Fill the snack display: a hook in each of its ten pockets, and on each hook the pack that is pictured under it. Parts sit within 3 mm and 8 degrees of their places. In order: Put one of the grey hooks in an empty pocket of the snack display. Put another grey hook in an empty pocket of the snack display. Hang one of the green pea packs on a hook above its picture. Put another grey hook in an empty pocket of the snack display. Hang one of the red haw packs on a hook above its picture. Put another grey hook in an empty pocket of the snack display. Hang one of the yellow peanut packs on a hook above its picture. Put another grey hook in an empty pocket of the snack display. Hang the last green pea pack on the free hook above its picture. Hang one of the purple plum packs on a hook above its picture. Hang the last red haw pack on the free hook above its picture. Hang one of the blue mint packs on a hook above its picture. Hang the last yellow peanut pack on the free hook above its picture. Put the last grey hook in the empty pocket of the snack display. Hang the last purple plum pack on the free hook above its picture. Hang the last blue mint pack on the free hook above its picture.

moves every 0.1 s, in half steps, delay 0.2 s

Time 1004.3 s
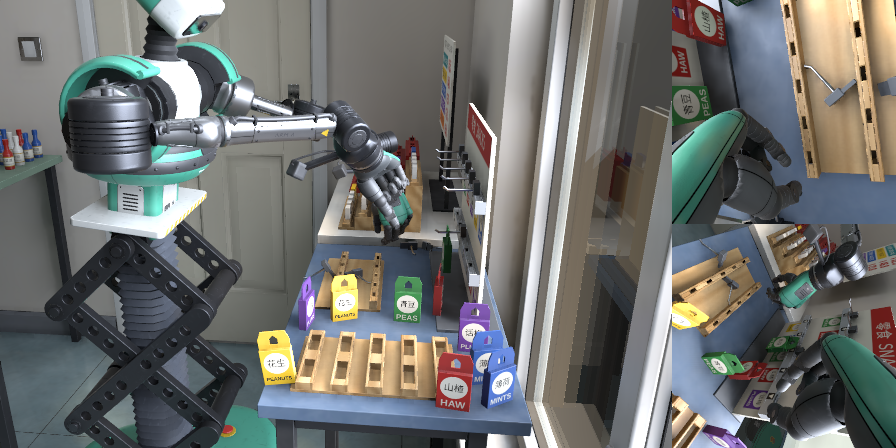C519 R524582499550587498502501600005t515532625i515561626m507543574r490540566l479539560e429534438 L528622587488582557452445569010t515471625i515436625m507456574r490460566l479461560e481567648

L544500535497446480500
L544498537497446480500
L542500537497448478500
L543496539494448477500
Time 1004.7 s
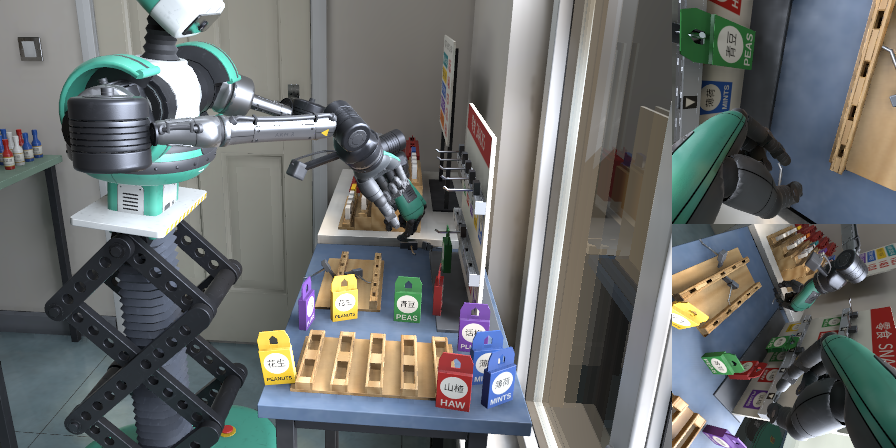C519 R524582499550587498502501600005t515532625i515561626m507543574r490540566l479539560e429534438 L538623595477585547420456541010t515471625i515436625m507456574r490460566l478461560e480566650

L543496539492450475500
L541498541491450473500
L541498541493450473500
L544500543494450475500
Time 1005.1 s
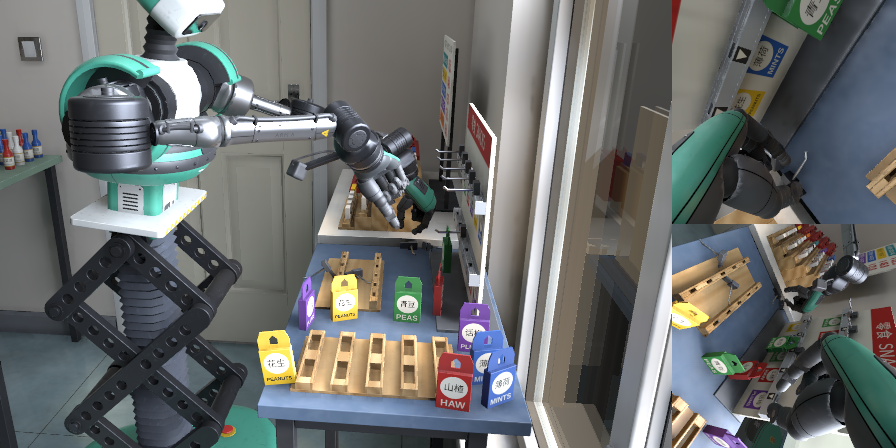C519 R524583499550587498502501600005t515532625i515561626m507543574r490540566l479539560e429534438 L546622601477590536406470515010t515471625i515436625m507456574r490460566l478461560e478567652

L544504543492452477500e499502502
L539512542492456477500e499504502
L532520537495460479500e496508499
L519534526496470483500
